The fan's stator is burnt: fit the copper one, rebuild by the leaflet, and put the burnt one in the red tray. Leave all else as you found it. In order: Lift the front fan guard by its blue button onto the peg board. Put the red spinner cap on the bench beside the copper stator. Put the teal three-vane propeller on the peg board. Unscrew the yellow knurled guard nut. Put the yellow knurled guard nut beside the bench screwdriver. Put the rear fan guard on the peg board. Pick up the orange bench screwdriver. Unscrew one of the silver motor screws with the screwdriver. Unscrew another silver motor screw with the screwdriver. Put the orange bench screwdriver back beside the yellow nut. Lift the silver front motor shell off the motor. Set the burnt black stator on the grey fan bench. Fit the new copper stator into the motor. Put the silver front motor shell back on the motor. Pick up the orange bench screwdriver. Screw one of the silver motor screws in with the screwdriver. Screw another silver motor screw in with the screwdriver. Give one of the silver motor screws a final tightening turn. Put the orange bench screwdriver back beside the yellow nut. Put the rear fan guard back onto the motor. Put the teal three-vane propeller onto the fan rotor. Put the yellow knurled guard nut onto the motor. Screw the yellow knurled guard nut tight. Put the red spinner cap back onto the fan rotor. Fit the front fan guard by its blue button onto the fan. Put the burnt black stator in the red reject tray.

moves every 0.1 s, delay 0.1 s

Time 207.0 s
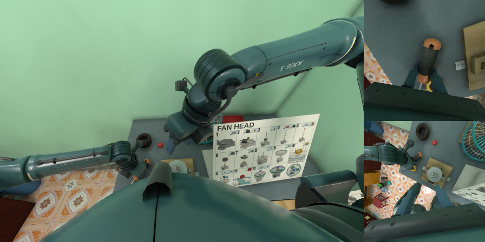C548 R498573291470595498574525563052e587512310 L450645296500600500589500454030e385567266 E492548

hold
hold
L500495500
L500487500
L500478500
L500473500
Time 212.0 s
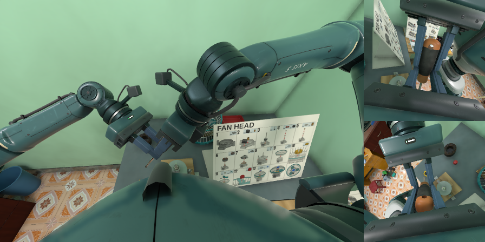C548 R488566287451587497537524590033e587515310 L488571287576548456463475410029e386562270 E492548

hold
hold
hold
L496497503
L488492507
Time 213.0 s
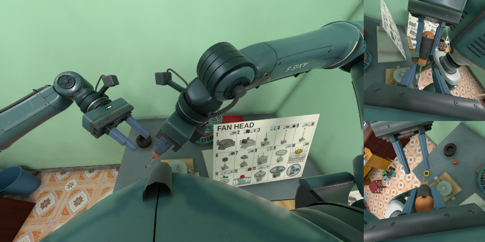C548 R488566287451587497537524590033e587515310 L472567291576548456464475410042e381558264 E492548

L458513497
L460512498
L466510498
L476508498
hold
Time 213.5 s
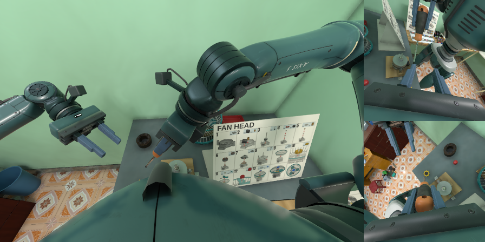C548 R488566287451587497537524590033e587515310 L451573290576547456464475410042e373555250 E492548

L498501500
hold
hold
R504499501493513497500
R509497503486526493500
R510496504485530492500
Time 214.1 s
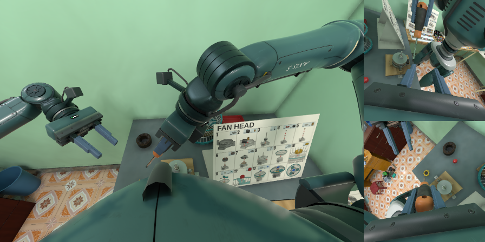C548 R489565288453588497550529582033e587513310 L449574290576548456463475410042e372555248 E492548

R510496504486531493500e500486495
R510497504487532493500e500485494
R510497504487532493500e500488495
R510497504488532493500e499488495
R510496504489532493500e499486494
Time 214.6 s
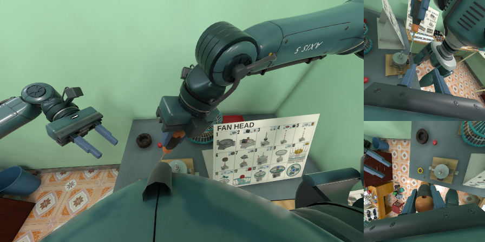C548 R495564290465594498590534529033e587506307 L449574290576548456463475410042e372555248 E492548

R510496503490532493500e499486494
R510496503491533493500e498486494
R510497504492533493500e498486493
R510497504492533493500e498487493
R510497504493534493500e498487493
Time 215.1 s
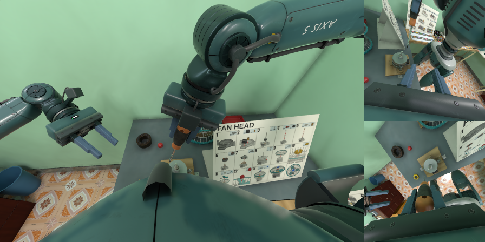C548 R500562292477597499593522471033e587500304 L449574290576548456463475410042e372555248 E492548

R511498504494534493500e498486492
R511499504495534493500
R510501504496534493500
R509504504497534493500
R509506503498534493500e493487494
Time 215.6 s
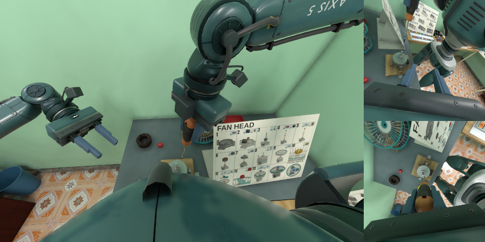C548 R506562294491600499552504415033e584492300 L449574290576548456463475410042e372555248 E492548

R507510502499532494500e490487495
R505517501500528495500e488491498
R503532501500517497500e486501507 L500500500
R501544500e485511514
R500543500e485513515
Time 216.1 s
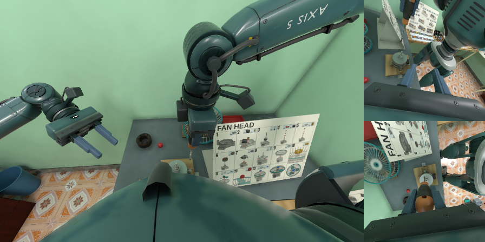C548 R509571296500600500508500400033e579489300 L449574290576548456463475410042e372555248 E492548

R500535499e488512512
R500519499e493507507
Re498502502
hold
hold
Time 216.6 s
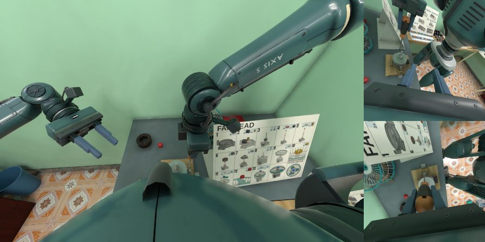C548 R509586295500600500508500400033e574494305 L449574290576548456463475410042e372555248 E492548

hold
R500500501500477499500
R501500501500453498500
R501500500500445499500e504511505
R499500500500445500500
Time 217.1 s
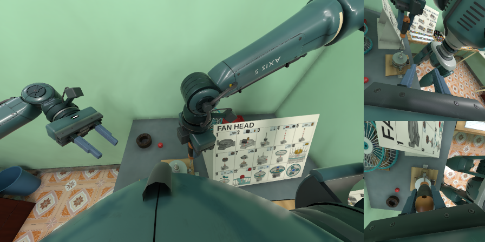C548 R509586295501600501560500420033e575498307 L449574290576548456463475410042e372555248 E492548

R499500500500445500500
R500500500500445499500e505511505
R500500500500445499500
R499499500500444500500e503509503
R499499500500445500500
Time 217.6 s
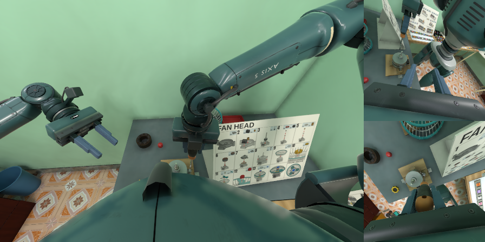C548 R509586295501600501600499502033e577503310 L449574290576548456463475410042e372555248 E492548

R500500500500445500500
R500501499500445500500e503509502
R500500499500444499500
R499499500500445499500
R500500500500449500500e503507502
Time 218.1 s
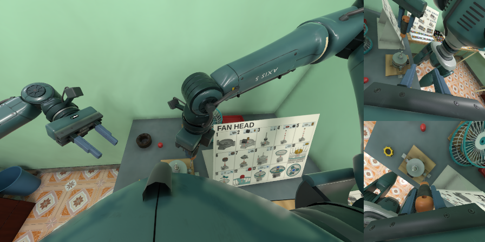C548 R509585295499600501537499593033e579509312 L449574290576548456463475410042e372555248 E492548

R500500500500468500500
hold
hold
R500500500500500500500
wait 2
R500501499
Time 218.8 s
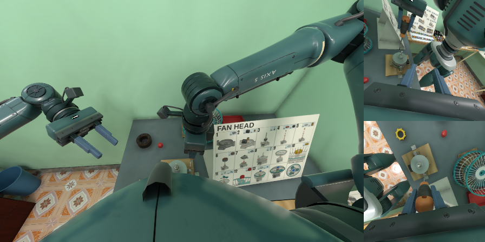C548 R509586295499600501510499600033e580510312 L449574290576548456463475410042e372555248 E492548

R500503500
R499505500
R499505500
R500505500
R501504500
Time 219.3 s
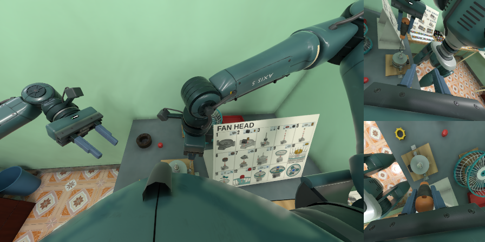C548 R508588295499600501510499600033e579511312 L449574290576548456463475410042e372555248 E492548

R500504500
R500505500
R500505500
R500505500
R500505500
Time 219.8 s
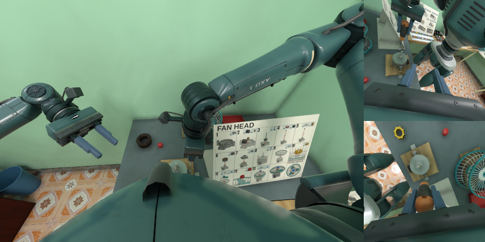C548 R509591295499600501510499600033e578513313 L449574290576548456463475410042e372555248 E492548

R500505500
R500504500
R500504500
R500500500
hold
hold
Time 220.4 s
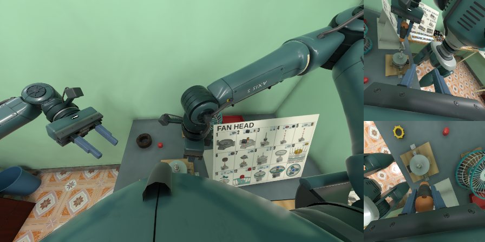C548 R508592295499600501510499600033e578514314 L449574290576548456463475410042e372555248 E492548

hold
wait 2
R501502500
R501504500500504500500
R501504500500524500500
R501504501500547500500
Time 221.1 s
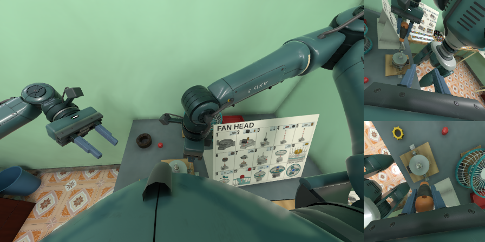C548 R509592295499600501517499599033e578514314 L449574290576548456463475410042e372555248 E492548

R501504501500557500500e497497500
R501504501500559500500e496496500
R501504501500560500500e496495500
R501504500500560500500e496496500
R501504500500559500500e498496500
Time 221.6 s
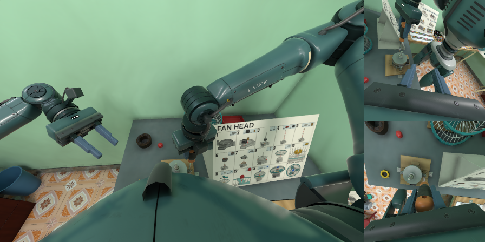C548 R509593296500600502595500532033e577512313 L449574290576548456463475410042e372555248 E492548

R501504500500559500500e498496500
R501503500499559500500e497495499
R501503500500559500500
R501503499500559500500
R501503499500560500500e499497500
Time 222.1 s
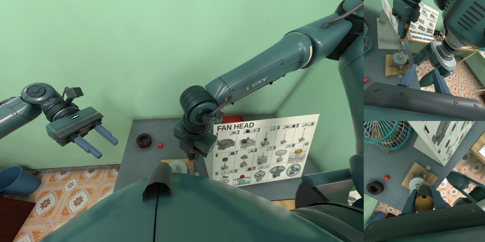C548 R509593296501600501562500421033e576509313 L449574290576548456463475410042e372555248 E492548

R501503499500560501500e498494498
R501503499500559500500
R501503499499559500500e497494498
R501503500499559500500
R500503499500559500500
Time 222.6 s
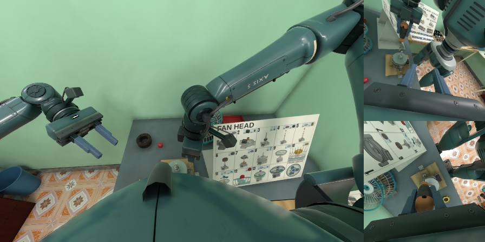C548 R509593295501600499466500406033e575506311 L449574290576548456463475410042e372555248 E492548

R500502499500559500500e496492497
R500502500500559500500
R500502500499559500500e495491497
R500502500500559500500
R500502499500555500500
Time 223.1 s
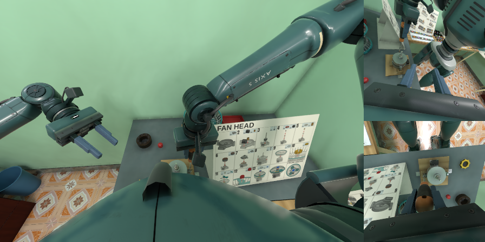C548 R509593295499600499400499490033e574501310 L449574290576548456463475410042e372555248 E492548

R500502500500534500500
R500502500500513500500
hold
hold
R500498501
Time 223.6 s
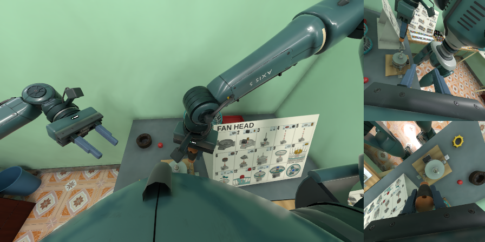C548 R509593295499600499405499532033e573499309 L449574290576548456463475410042e372555248 E492548

R500495501
hold
R500498500500496500500
R500499500500475499500e501502501
R500500500500453499500
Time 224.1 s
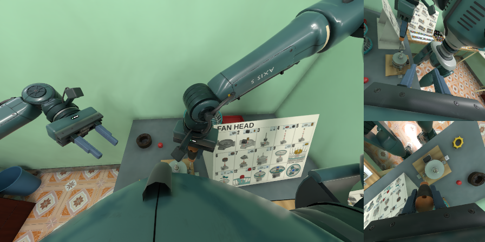C548 R509591295499600499401500516033e573499308 L449574290576548456463475410042e372555248 E492548

R500500500500443500500
R501500500500441500500e504509504
R501500500500442500500
R500500500500442500500
R500500501500441500500e502509503
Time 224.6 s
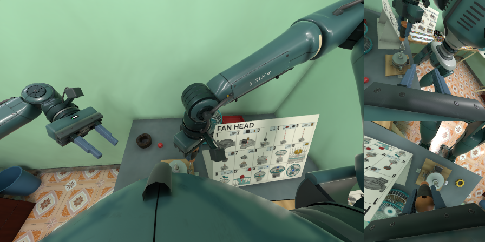C548 R509591295501600499441500419033e575505311 L449574290576548456463475410042e372555248 E492548

R500500501500441500500
R500500501500441500500
R500500500500441500500e501506502
R500500501500441500500
R500500500500441500500
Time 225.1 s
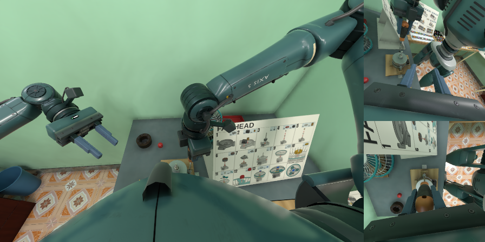C548 R509592295501600500537500407033e576508312 L449574290576548456463475410042e372555248 E492548

R500501500500441500500e502505501
R499500501500441500500
R499500500500441500500
R499500500500441500500
R499500500501441500500e501504501
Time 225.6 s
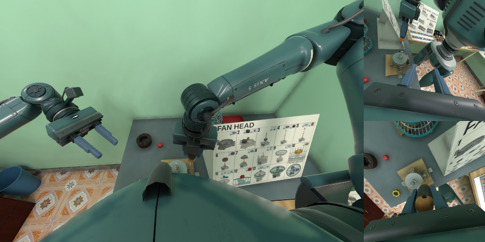C548 R509591296500600501600500493033e578512313 L449574290576548456463475410042e372555248 E492548

R499500500501441500500
R499500499500441499500
R500500499500441499500e502504501
R500500500500441500500
R500501500500445500500
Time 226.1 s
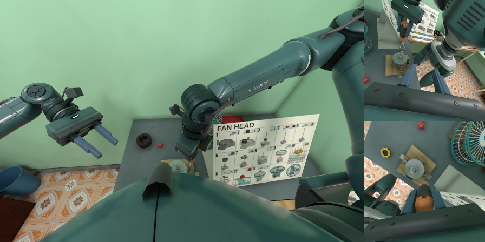C548 R509592295499600501539500592033e579515314 L449574290576548456463475410042e372555248 E492548

R500503500500466500500
R500505500500493500500
R500504500500523500500e497497500
R500503500500547500500e497495500
R500503500500558500500
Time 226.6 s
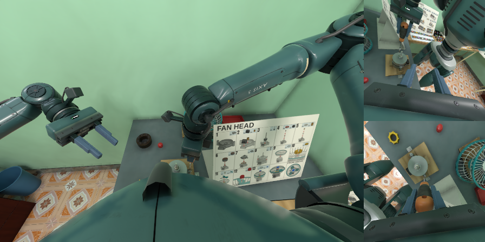C548 R509593296499600501534500594033e579516314 L449574290576548456463475410042e372555248 E492548

R501502501500560500500e498497500
R501502501500560500500
R501502500500559500500e497497500
R501502500500559500500e496494499
R502502500500560500500
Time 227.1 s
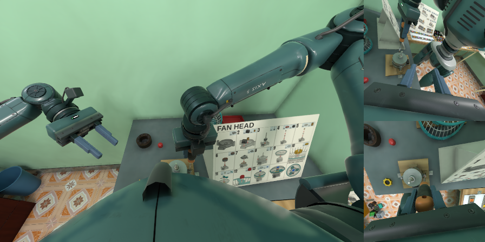C548 R509593296500600502600500510033e578514314 L449574290576548456463475410042e372555248 E492548

R501502500500560500500
R501502499500560500500e498496500
R501502499500560500500
R501502499500560500500e498494499
R501502499499560500500
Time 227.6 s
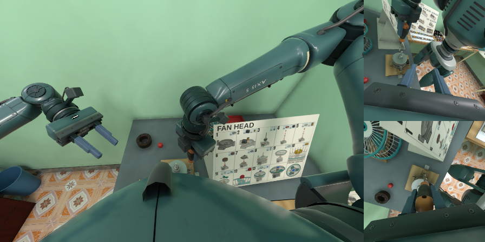C548 R509593295501600501552500415033e577512313 L449574290576548456463475410042e372555248 E492548

R501503499499559501500e499495498
R501503499500560500500
R500503499500560500500
R500503500499560500500e498494498
R500503500500559500500
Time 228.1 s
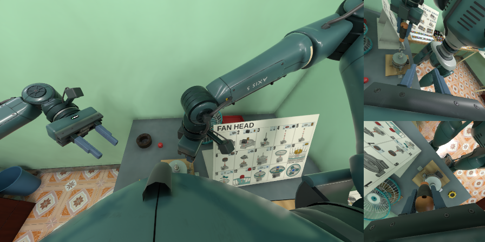C548 R509593295501600499437499422033e576508312 L449574290576548456463475410042e372555248 E492548

R500503499500560500500
R500503500500560500500e497493498
R500503500500560500500
R500503500500556500500
R500503500500535500500
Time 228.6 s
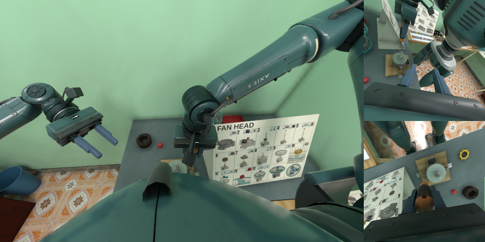C548 R509593295499600499401499512033e575504311 L449574290576548456463475410042e372555248 E492548

R500503500500512500500
hold
hold
R501498500
R501495500
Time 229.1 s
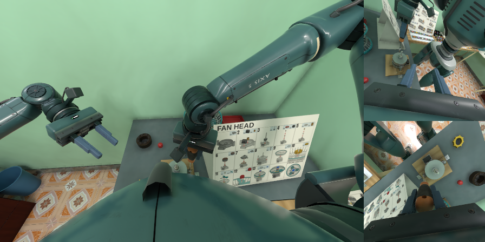C548 R509593295499600499405499531033e575504311 L449574290576548456463475410042e372555248 E492548

R500495500
R500497500500496500500
R500499501500475500500e500501500
R500500500500453500500
R500500500500443500500
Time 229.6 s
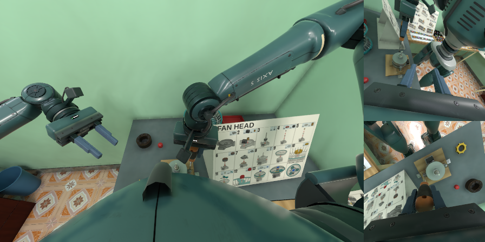C548 R509591295499600499400499506033e576503310 L449574290576548456463475410042e372555248 E492548

R501500500501441500500
R501501500501442500500e502508503
R500500500500442500500
R500500501500441499500e499505502
R500500501500441500500
